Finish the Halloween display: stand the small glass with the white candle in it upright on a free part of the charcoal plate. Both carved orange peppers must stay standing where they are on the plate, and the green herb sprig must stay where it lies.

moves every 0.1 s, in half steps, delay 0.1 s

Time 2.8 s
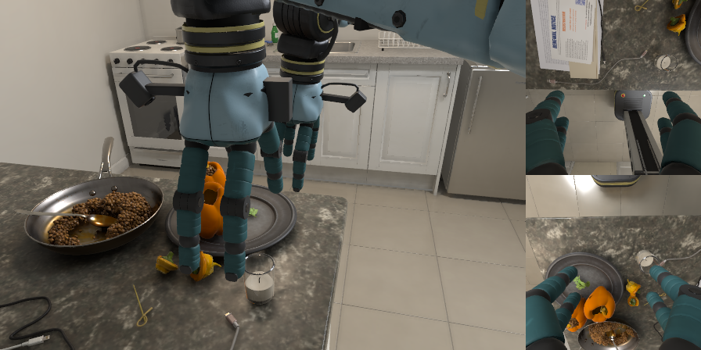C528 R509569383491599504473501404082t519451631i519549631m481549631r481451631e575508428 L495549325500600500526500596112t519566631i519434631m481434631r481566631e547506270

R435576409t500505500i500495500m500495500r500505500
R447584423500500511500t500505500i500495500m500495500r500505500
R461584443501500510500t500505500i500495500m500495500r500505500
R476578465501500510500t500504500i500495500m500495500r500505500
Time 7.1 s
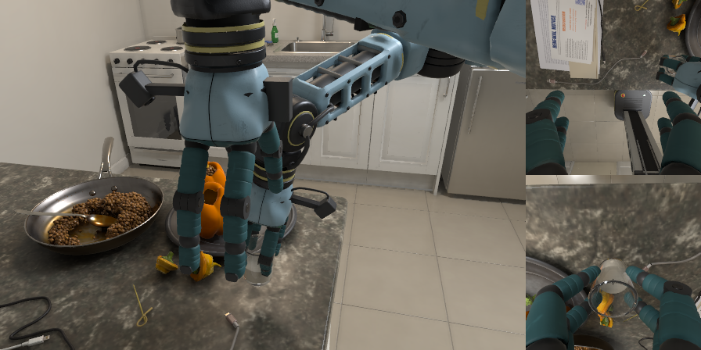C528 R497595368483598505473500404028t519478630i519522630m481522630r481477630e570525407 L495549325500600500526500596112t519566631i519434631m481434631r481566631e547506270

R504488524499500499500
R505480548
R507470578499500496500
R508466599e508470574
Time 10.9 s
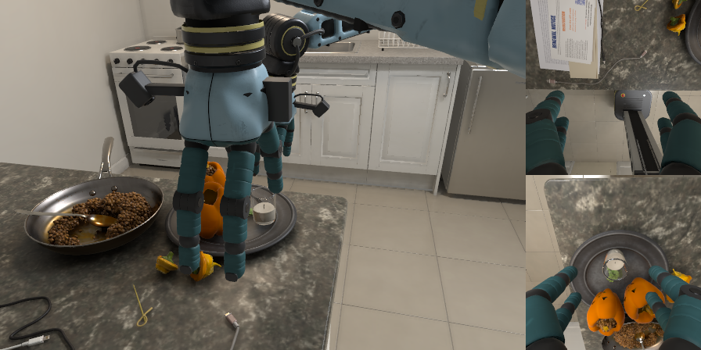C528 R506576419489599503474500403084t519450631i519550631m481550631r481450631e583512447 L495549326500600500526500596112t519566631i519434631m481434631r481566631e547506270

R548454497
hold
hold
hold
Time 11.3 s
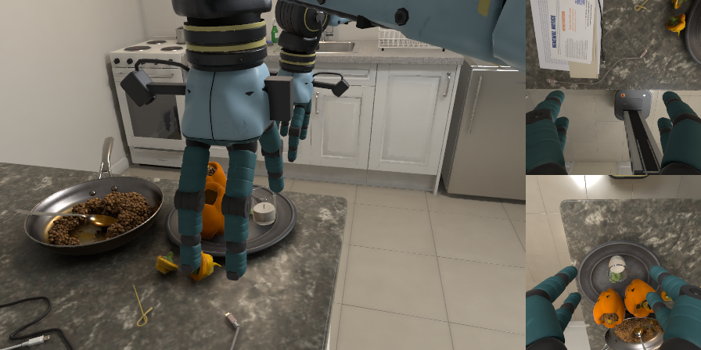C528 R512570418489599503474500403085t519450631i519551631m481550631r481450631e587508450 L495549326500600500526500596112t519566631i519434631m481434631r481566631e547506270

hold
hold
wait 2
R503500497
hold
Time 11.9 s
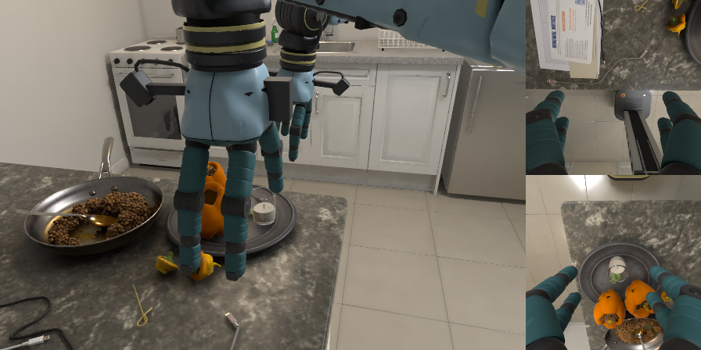C528 R512570418490599503474500403085t519450631i519551631m481550631r481450631e587508450 L495549326500600500526500596112t519566631i519434631m481434631r481566631e547506270

hold
hold
R503498500
hold
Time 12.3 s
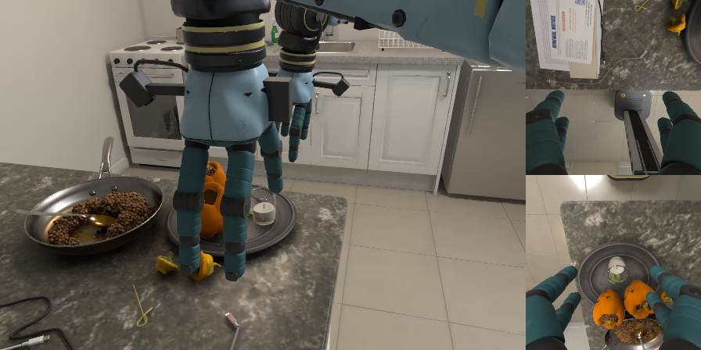C528 R512570418490599503474500403085t519450631i519551631m481550631r481450631e587508450 L495549326500600500526500596112t519566631i519434631m481434631r481566631e547506270

hold
hold
hold
hold
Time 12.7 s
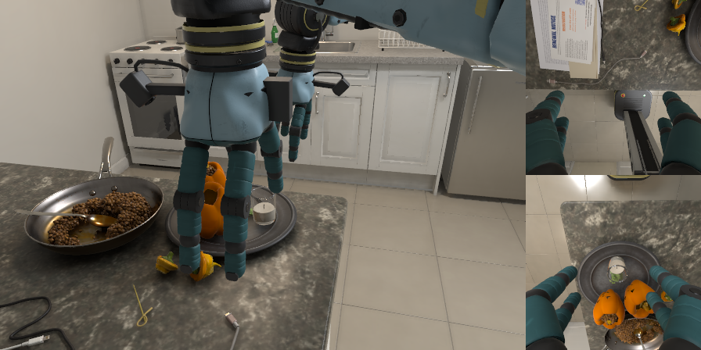C528 R512570418490599503474500403085t519450631i519551631m481550631r481450631e587508450 L495549326500600500526500596112t519566631i519434631m481434631r481566631e547506270

hold
hold
hold
hold
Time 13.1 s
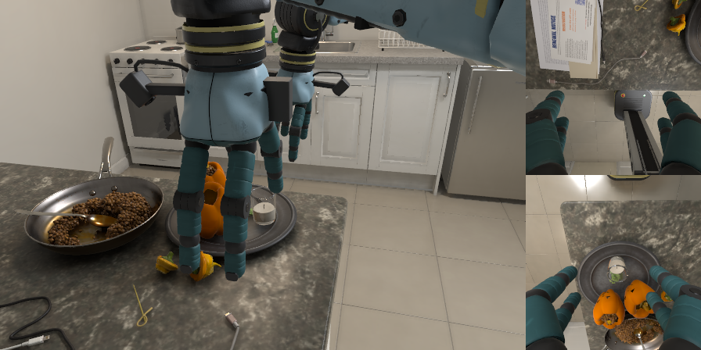C528 R512570418490599503474500403085t519450631i519551631m481550631r481450631e587508450 L495549326500600500526500596112t519566631i519434631m481434631r481566631e547506270

done
